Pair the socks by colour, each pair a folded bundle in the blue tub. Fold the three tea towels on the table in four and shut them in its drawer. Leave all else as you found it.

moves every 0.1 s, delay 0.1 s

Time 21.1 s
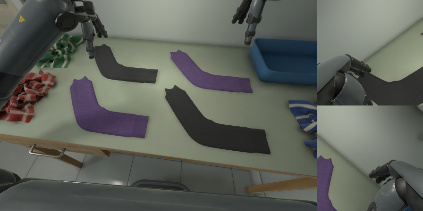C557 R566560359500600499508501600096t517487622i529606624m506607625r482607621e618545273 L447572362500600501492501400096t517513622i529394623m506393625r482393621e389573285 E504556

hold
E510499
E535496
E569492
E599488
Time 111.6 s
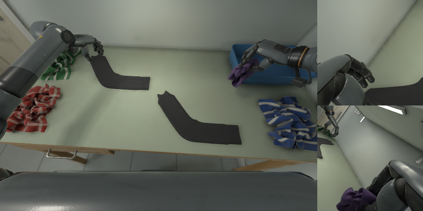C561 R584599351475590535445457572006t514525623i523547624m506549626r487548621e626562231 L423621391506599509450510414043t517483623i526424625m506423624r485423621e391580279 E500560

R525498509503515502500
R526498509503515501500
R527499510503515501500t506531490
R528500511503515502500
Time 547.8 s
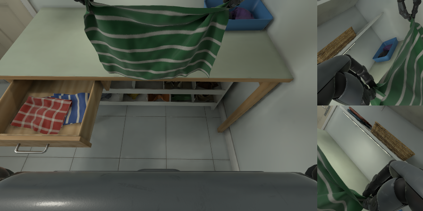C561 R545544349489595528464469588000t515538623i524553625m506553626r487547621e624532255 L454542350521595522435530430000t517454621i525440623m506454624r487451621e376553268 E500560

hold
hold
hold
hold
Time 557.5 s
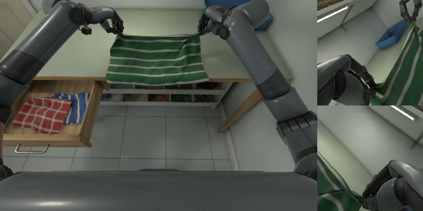C561 R548595394486593535465462586000t515538624i524554625m506553626r487547621e596592280 L456593393525593528437537432000t517454621i525440624m506454624r487451621e393576284 E500560

R502506478 L502506472
R502510477 L502509471
R502512477 L502512471
R502514477 L501514473
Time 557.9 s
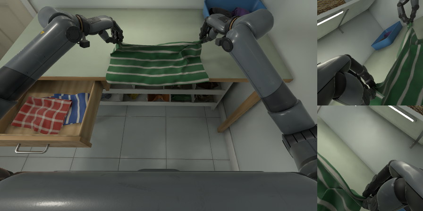C561 R549598384486593535465462586000t515538624i524554625m506553626r487547621e599596271 L457597380525593528437537432000t517454621i525440624m506454624r487451621e387578274 E500560

R501515479 L501515475
R501515481500499500500 L502515477500500499500
R502515483 L502515479
R502517484501500501500 L501516481501500499500
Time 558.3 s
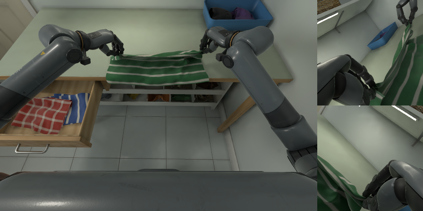C561 R550605375486593535465462585000t515538624i524554625m506553626r487547621e601599262 L457603370526592528437538432000t517454621i525440624m506454624r487451621e384581265 E500560

R501518485 L501518482
R501518486501500501500 L501519483501500499500
R501518488501500500500 L501519485
R501515491501500500500 L500514489500501499500
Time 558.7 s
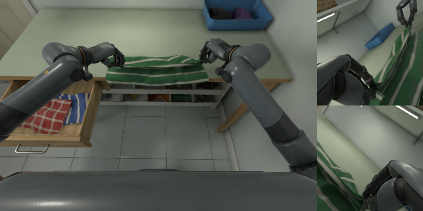C561 R550613368485592537465460585000t515538624i524554625m506553626r487547621e601603253 L458612362527592530438540433000t517454621i525440624m506454624r487451621e383584257 E500560

R500510495 L500509494
L500504498
hold
hold
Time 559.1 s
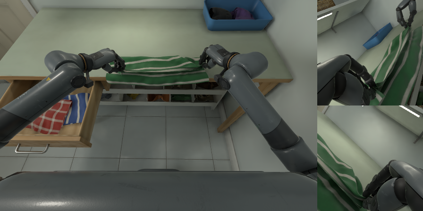C561 R550615368485592537465460585000t515538624i524554625m506553626r487547621e601604251 L458614361527592530438540433000t517454621i525440624m506454624r487451621e383584256 E500560

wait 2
R500500499
R500501498501500501500 L500501498501499499500
R501503497503500501500 L500503497
R501505495506501502500 L499505494502499499500
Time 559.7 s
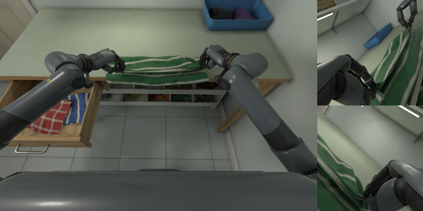C561 R550616367484591539466458584000t515538624i524554625m506553626r487547621e600604249 L458614361528591531439541433000t517454621i525440624m506454624r487451621e383585254 E500560

R501507493507501503500 L499506492503498498500
R501507491508501503500t503516495i499490496m500491496 L499508490503498497500
R501507491508501503500t503515495i499491496m500492496 L499508491503498497500
R501508492508501504500t503516495i499490496m500491496 L499507491503498498500
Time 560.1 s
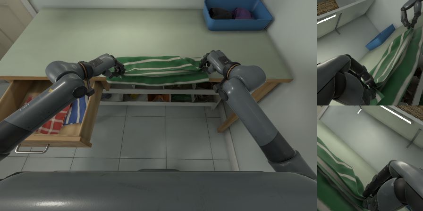C561 R551618364481585550469447579000t515538624i524554625m506553627r487547621e597608240 L457617357530588535442547433000t517454621i525440624m506454624r487451621e384588248 E500560

R501508492508501504500t503515495i499491496m500492496 L499507491502498498500
R501507494506501502500 L499506493502499498500
R500504496504501501500 L499503496
hold
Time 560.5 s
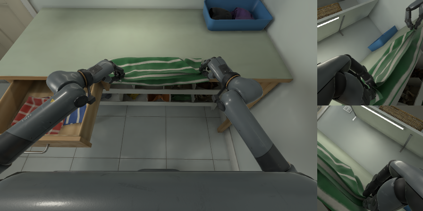C561 R551621362479579557472439574000t515538624i524554625m506553627r487547621e592611233 L457620354532587538444550434000t517454621i525440624m506454624r487451621e384590243 E500560

L500501500
R501500500
hold
hold
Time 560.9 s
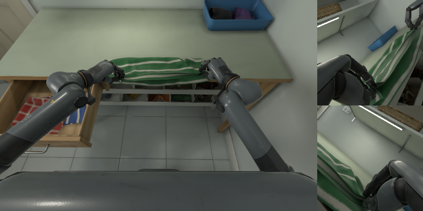C561 R551621361479579558472439574000t515538624i524554625m506553627r487547621e592611232 L457620354532587538444550434000t517454621i525440624m506454624r487451621e384590243 E500560

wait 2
Rt503511496i499493497m500494496r500503501 Lt502485493i499509497m500503497r500498500
Rt502501498i500502499m500504498r499511501 Lt501501499i500501499m500493501r499493500
Rt501490500i501512500m500512499r499516501 Lt500518503i501492501m500481501r498482500
Rt501486500i501512499r499516500 Lt500522503i501490501m500480502r498481500
Rt501486501i501512500m500512499 Lt499524503i501490501m500487500
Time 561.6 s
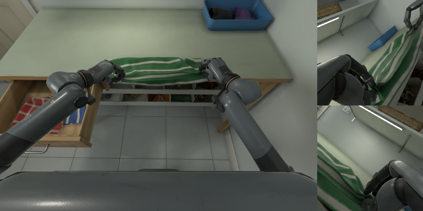C561 R551621361479579558472439574015t517531623i525563625m506563625r486562622e592611232 L457620354532587538444550434014t518466623i525434624m506439625r486436621e384590243 E500560

Rt500493500i501506500r499507499 Lt499511501i500495501m500491500
Rt500498500m500503499 Li500499500
Rm500501500r500502500 Lm500496500
hold
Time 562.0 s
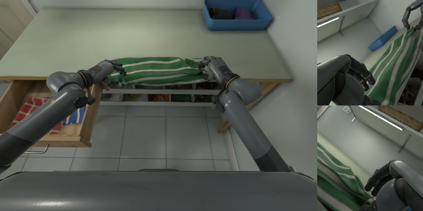C561 R551621361479579558472439574027t517525623i526569624m506569624r485569621e592611232 L457620354532587538444550434031t517478624i526429625m506430625r485430621e384590243 E500560

hold
hold
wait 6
R500500499 L498500499
R501499497 L494500499500501500500
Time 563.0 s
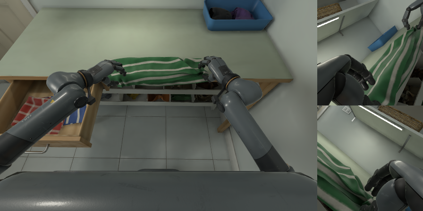C561 R551621361479579558472439574027t517525623i526569624m506569624r485569621e592611232 L457620354532587538444550434031t517478624i526430625m506430625r485430621e384590243 E500560

R502498494501500500500 L489500498499502501500
R503497492 L485500498499503501500
R504496491501500501500 L483499497499504501500
R504496489501500501500 L481499497498504501500
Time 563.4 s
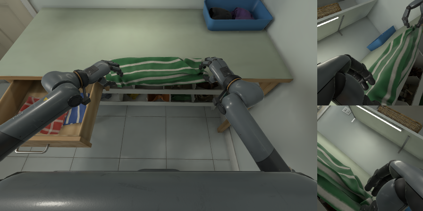C561 R552620358478578559473438573027t517525623i526569624m506569624r485569621e593610229 L451620353532588536441548436031t517478624i526430625m506430625r485430621e378579244 E500560

R504497488 L480498498497505502500e484456508
R504497486502501500500 L478496498497505503500e489460509
R504496485502501501500 L478492498497506503500
R503496484502501501500 L481488498497506503500
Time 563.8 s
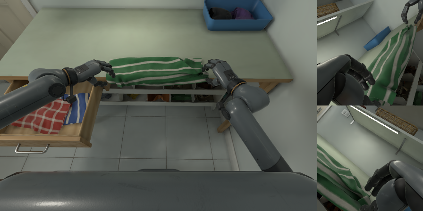C561 R554618353478577560474436572027t517525623i526569624m506569624r485569621e593608221 L443619352531590531435544438031t517478624i526430625m506430625r485430621e373563246 E500560

R502498483503502501500 L485484498496507503500
R500501482505503502500 L489482499496508504500
R497502481506503502500 L492477500496508505500
R494503479506503502500 L493471499495507506500e498481508
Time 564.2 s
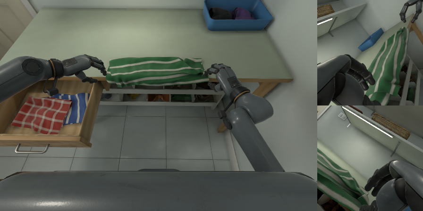C561 R554618344479572566478430568027t517525623i526569624m506569624r485569621e587609211 L436610352529593522425536444031t517478624i526430625m506430625r485430621e372560247 E500560

R491503478506504502500 L495465500495507507500e499479512
R491504478506504502500 L497463500495508506500e500482513
R492503483505503501500 L498471500496506504500e501489511
R494502490503501501500 L499481500498503503500
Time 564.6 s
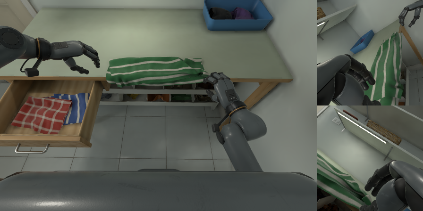C561 R550619336481565573483424563027t517525623i526569624m506569624r485569621e574608199 L434596351522597513417526450031t517478624i526430625m506430625r485430621e372552252 E500560

R497501496501500501500 L500491500
hold
hold
hold
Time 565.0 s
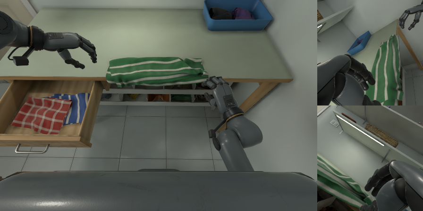C561 R549619335481564574484424562027t517525623i526569624m506569624r485569621e573608198 L434594351521597513416524451031t517478624i526430625m506430625r485430621e372552252 E500560

R495503497502501500500t500494500i501506500m500506500r499506500 L504500500499502501500t500504500i500495500m500495500r500495500
R489507493505501501500t500488500i501511500m500512500r499511500 L509499499499504501500t500510500i501489500m500489500r499489500
R479512488508502502500t500488500i501512500m500512500r499511500 L516497498499506502500t500515500i501485500m500485500r499485500
R470516483511502503500r499508500 L523496497499508504500t500517500i502484500m500484500r499484500
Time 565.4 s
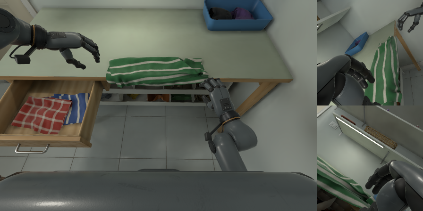C561 R544622332482559579486419557047t517515623i526578625m506579624r485578621e566607194 L438593350519598510413522455050t517486624i527420625m506420625r484420621e373553255 E500560

R466517480513503503500t500496500 L526496497498509504500
R466517480513503503500 L527496497498510504500
R465515481513503503500 L527496497499510504500
R464515480513502503500e485498498 L527496496499509504500
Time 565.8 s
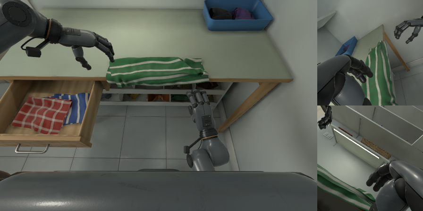C561 R527628323484539591493408538054t517512623i527582625m506582624r484582621e552604189 L451592349514599505406514470072t517498624i528409625m506409625r483409621e376557264 E500560

R464514480513502503500e496502502 L527496496499509503500
R465514481512503502500e503506507 L527496497499509503500
R465513481512503502500e507509512 L527496497499508503500
R464512481513502502500e508512517 L526497497500508503500
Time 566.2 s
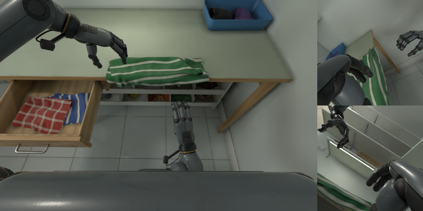C561 R514633315487523596497403523054t517512623i527582625m506582624r484582621e551606192 L461590347510600502402510480073t517498624i528409625m506409625r483409621e380560274 E500560

R464512481513502502500e506515522 L526497496500508503500
R465511482512503502500e504516525 L525497496499508503500
R474508487509502501500e502512521 L519497498499506502500
R484505492505501500500e500507514 L512498499500504501500
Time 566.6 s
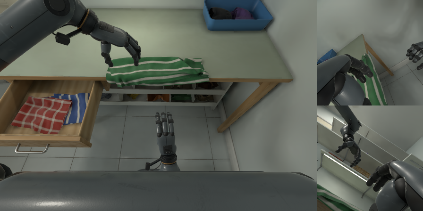C561 R499636308491505599499400505054t517511623i527582625m506582624r484582621e552612201 L471589346505600500401505491073t517498624i528409625m506409625r483409621e386561283 E500560

R493502497502500500500 L505499499
hold
hold
R500500500
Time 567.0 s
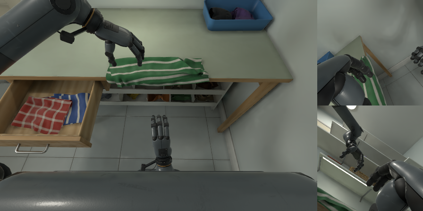C561 R498637307491504600499400503054t517511623i527582625m506582624r484582621e552613203 L472589346505600501400505493073t517498624i528409625m506409625r483409621e386562284 E500560

B501500500
B509500500
B524500500
B539500500
B548500500
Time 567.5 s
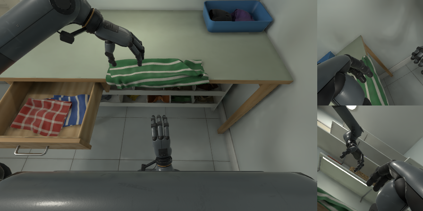C560 R498637308491503600499400503054t517511623i527582625m506582624r484582621e553613207 L472588346505600501400505493073t517498624i528409625m506409625r483409621e386562288 E500560

B550500501
B546500501
B535500501
B519500500
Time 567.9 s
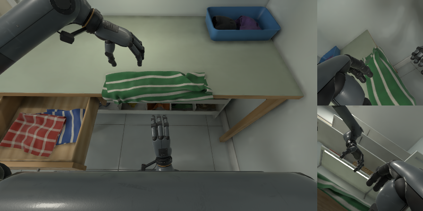C561 R498637306491504600499400504054t517511623i527582625m506582624r484582621e552613202 L472589345505600500400505493073t517498624i528409625m506409625r483409621e386561282 E500560

hold
hold
hold
hold
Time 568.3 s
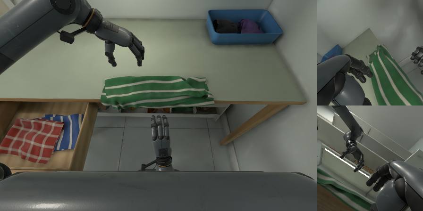C560 R498637307491503600499400503054t517511623i527582625m506582624r484582621e552613203 L472589346505600501400505493073t517498624i528409625m506409625r483409621e386562284 E500560

hold
hold
hold
R500498502501500500500t500497500i500503500m500503500r500503500
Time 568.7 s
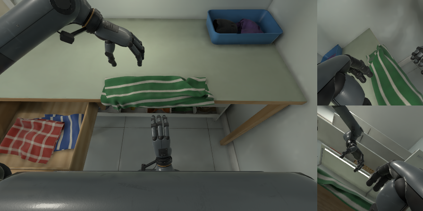C561 R498637307491504600499400504054t517511623i527582625m506582624r484582621e553613203 L472589346505600501400505493073t517498624i528409625m506409625r483409621e386562284 E500560

R500498506503500500500t500492500i501508500m500508500r499508500e505505510
R500496512506500501500e509509521
R500494516508501501500e509511528
R500493518508501501500e507511530
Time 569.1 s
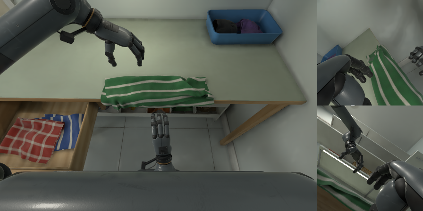C561 R498635310491497600500400497068t517505623i527589625m506589624r484589621e555617211 L472589346505600501400505493073t517498624i528409625m506409625r483409621e386562283 E500560

R500495519507501501500e503509528
R500496521506500501500e497507525
R500496521506500500500e495505523
R500494517504501500500e501504520
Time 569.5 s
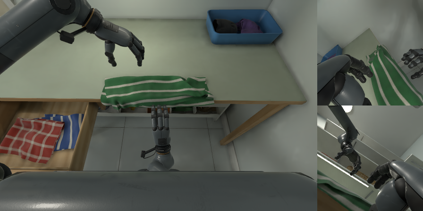C561 R498633319492486599501401486069t517504623i527590625m506590624r484590621e555620222 L472589346505600501400505493073t517498624i528409625m506409625r483409621e386562283 E500560

R500491513503501500500e507503517
R500491507e507501509
R500492502
R500495500
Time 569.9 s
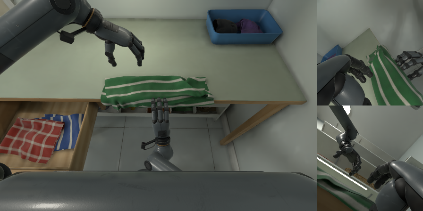C561 R498629324493482598501402482069t517504623i527590625m506590624r484590621e557620226 L472589346505600501400505493073t517498624i528409625m506409625r483409621e386562283 E500560

hold
hold
hold
R500499499
R500497497
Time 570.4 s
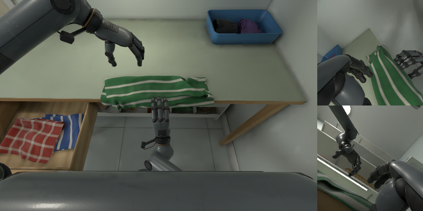C561 R498629324493482598501402482069t517504623i527590625m506590624r484590621e558620226 L472589346505600501400505493073t517498624i528409625m506409625r483409621e386562283 E500560

R500494495
R500492494e508499496
R500489495e511499499
R501488497e510499500
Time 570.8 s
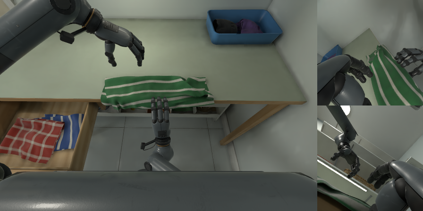C561 R498626322493483598501402483069t517504623i527590625m506590624r484590621e561620224 L472589346505600501400505493073t517498624i528409625m506409625r483409621e386562284 E500560

R500488499e507499498
R500489499
R500488499
R500488500
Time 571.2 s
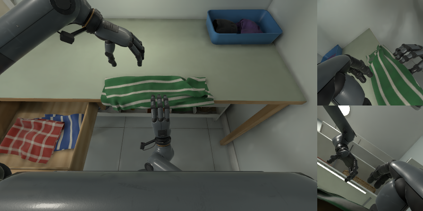C561 R498620321493483598501402483069t517504623i527590625m506590624r484590621e563619223 L472589346505600501400505493073t517498624i528409625m506409625r483409621e386562283 E500560

R500491500
R500495500
hold
hold
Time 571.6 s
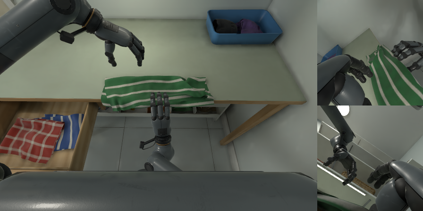C561 R498617321493482598501402482069t517504623i527590625m506590624r484590621e563619222 L472589346505600501400505493073t517498624i528409625m506409625r483409621e386562283 E500560

hold
hold
R500498500t500507500i499494500m500494500r500495500 L503501500
R500495500t500512500i499488500m500489500r501489500 L506501499
R501493501t500513500i499487500m500488500r501489500 L511502499500501501500
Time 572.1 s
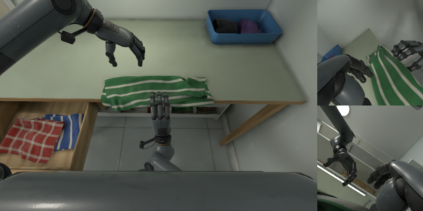C561 R498616321493482598501402482054t517511624i527581625m506582624r484583621e563619222 L474589345505600501400505493073t517498624i528409625m506409625r483409621e387562284 E500560

R501491502t500511500i499488500m500488500r501488500 L516504499500502502500
R500491504t500510500i499488500m500488500r501488500 L518505499
R500492505t500509500i499489500m500489500r501488500 L518505499500501501500
R499493507t500509500i500495500m500495500r501494500e503501506 L518504499500502500500
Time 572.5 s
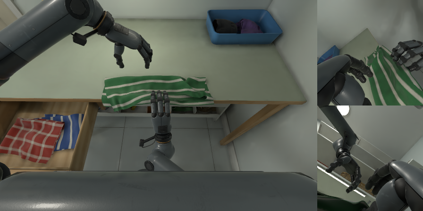C561 R498613323493482598501402483030t517522624i525569625m506569625r485570621e563619221 L480591345503600500400503495073t517498624i528409625m506409625r483409621e391564288 E500560

R500495508t500503500i500497500m500496500r500496500e505501510 L518505499500502500500
R500495507t500503500e505501509 L518506500500502501500
R500493506499500500500i500497500r501494500e505500506 L518506500
R500492504t501509498i499494499m500497499r501493500 L518506499500502501500
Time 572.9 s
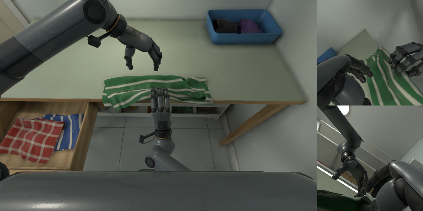C561 R498610326493483598501401483023t517526624i525565625m506566625r486565621e565620225 L488594345502600500400502498073t517498624i528409625m506409625r483409621e396565293 E500560

R500493503499500500500t500502500i500499500m500499500r500499500 L517505499501502501500
R500493502498500500500i500502500m500501500r500503500 L517506499
R500492502 L517506500500501501500
R500494501499500500500m500501500 L512504500
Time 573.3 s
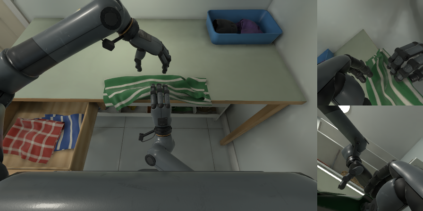C561 R498607328493485599501401485021t517528624i525565625m506566624r486565621e565619224 L497597345500600500400500500073t517498624i528409625m506409625r483409621e401567297 E500560

R500496500 L507502500
L503502499
hold
hold
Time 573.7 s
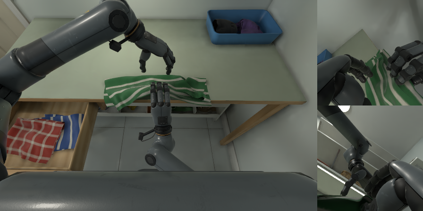C561 R498606328493486599501401486021t517528624i525566625m506566624r486565621e565619224 L498597344500600500400500500073t517498624i528409625m506409625r483409621e402567298 E500560

hold
R500498500 L500500501499500500500
R500496499 L500500501497500500500
R500493499 L500501502495500500500
R500490498 L501502504493500500500
